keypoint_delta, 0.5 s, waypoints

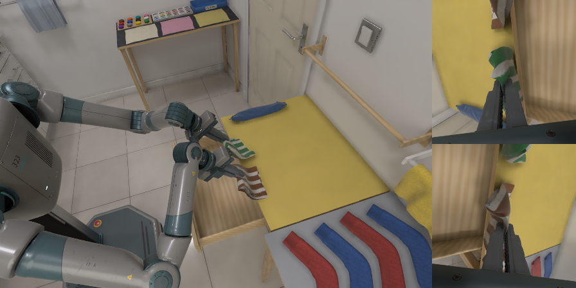R 15 764 474, 59 79 18, 75 -62 23, 4. L -37 762 647, 59 79 18, -76 61 -23, 6. Base. Camera 1641, -7 77 63, 100 9 0

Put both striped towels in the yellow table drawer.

R490440502497504499504498501 L491441502503498501496503499 B500500500
